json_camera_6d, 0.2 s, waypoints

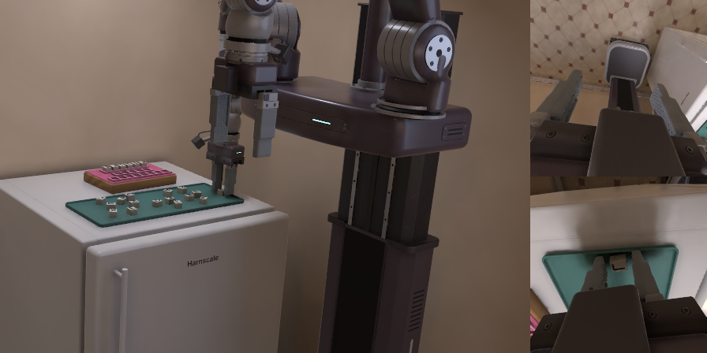R -112 30 1917, -8 96 26, 73 24 -64, 36. L -38 -53 1096, -8 96 26, -65 -25 72, 94. Base. Camera 554, 8 -96 -26
{"right": {"position": [-0.112, 0.030, 1.917], "rotation": [0.675, -0.139, 0.724, 0.733, 0.236, -0.638], "gripper": 0.036}, "left": {"position": [-0.038, -0.053, 1.096], "rotation": [-0.756, 0.109, -0.646, -0.650, -0.246, 0.719], "gripper": 0.094}, "base": [0.000, 0.000, 0.000]}

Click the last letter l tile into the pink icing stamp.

{"right": {"position": [-0.112, 0.030, 1.917], "rotation": [0.669, -0.141, 0.730, 0.739, 0.234, -0.632], "gripper": 0.000}, "left": {"position": [-0.038, -0.053, 1.096], "rotation": [-0.756, 0.109, -0.646, -0.650, -0.247, 0.719], "gripper": 0.094}, "base": [0.000, 0.000, 0.000]}
